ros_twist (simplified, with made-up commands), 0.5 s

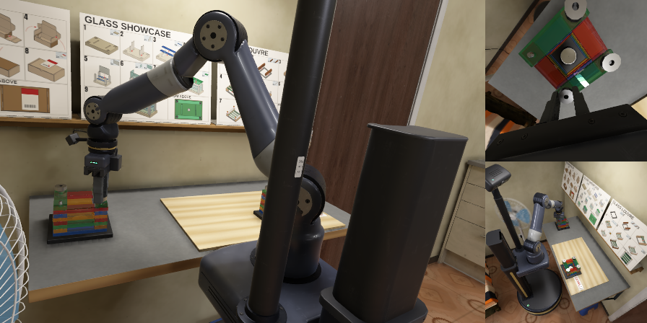R 419 339 110, 0 0 -100, 89 -46 0, 26. Base. Camera -428 488 463, 80 -54 -26, -52 -84 14

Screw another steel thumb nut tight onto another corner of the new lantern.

twist: {linear: {x: 0.001, y: 0.000, z: 0.000}, angular: {x: 0.01, y: 0.00, z: -0.02}}
gripper: {position: 0.041}
cmd_vel: {linear: {x: 0.000, y: 0.000}, angular: {z: 0.000}}
